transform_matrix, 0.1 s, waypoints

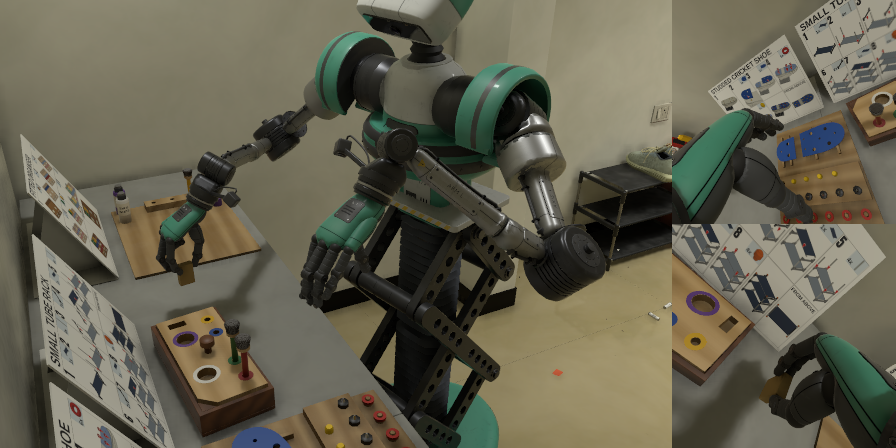R 473 -259 123, -3 -2 -100, 100 -9 -3, 26, tips 15 27 124, 24 65 125, 6 70 125, -10 43 56, -22 41 51. L 456 229 314, 0 0 -100, -100 0 0, 96, tips 15 12 123, 21 -106 124, 4 -106 125, -13 -107 122, -28 -104 102. Base. Camera 995 864 844, -57 -68 -46, -76 65 -1
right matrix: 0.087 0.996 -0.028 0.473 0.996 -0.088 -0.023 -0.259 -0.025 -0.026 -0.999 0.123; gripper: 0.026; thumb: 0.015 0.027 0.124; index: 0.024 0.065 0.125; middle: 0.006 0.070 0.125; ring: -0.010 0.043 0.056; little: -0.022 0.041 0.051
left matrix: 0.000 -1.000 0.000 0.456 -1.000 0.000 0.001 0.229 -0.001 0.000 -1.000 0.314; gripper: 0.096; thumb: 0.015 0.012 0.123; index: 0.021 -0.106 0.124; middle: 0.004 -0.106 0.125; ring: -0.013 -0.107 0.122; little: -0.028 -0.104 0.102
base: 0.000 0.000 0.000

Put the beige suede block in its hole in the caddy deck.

right matrix: 0.107 0.994 -0.013 0.495 0.994 -0.107 -0.018 -0.229 -0.020 -0.011 -1.000 0.125; gripper: 0.011; thumb: 0.015 0.039 0.121; index: 0.023 0.061 0.123; middle: 0.006 0.062 0.123; little: -0.021 0.041 0.052
left matrix: 0.000 -1.000 0.000 0.456 -1.000 0.000 -0.001 0.230 0.001 0.000 -1.000 0.314
